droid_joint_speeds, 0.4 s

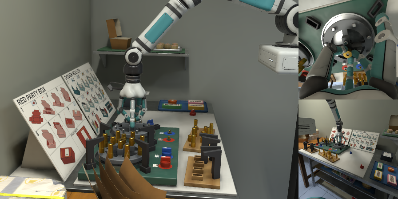R joints -8 63 76 0 41 163, 684 94 111, 0 0 -100, -90 -43 0, 17, tips 0 -16 145, 95 -31 142, 14 8 145, -3 18 145, -93 -30 143. Torso joints 828. Base. Camera 496 1464 525, 9 -97 -24, -100 -9 2

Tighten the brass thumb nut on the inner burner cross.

[0.00, -0.02, 0.01, 0.00, 0.01, 0.00, 0.88, -0.003, -0.043, 0.023, 0.003, 0.000, 0.001, 0.029, 0.027, 0.018, -0.009, 0.043, 0.020, -0.002, -0.002, -0.004, 0.000, 0.000, 0.000, 0.000]
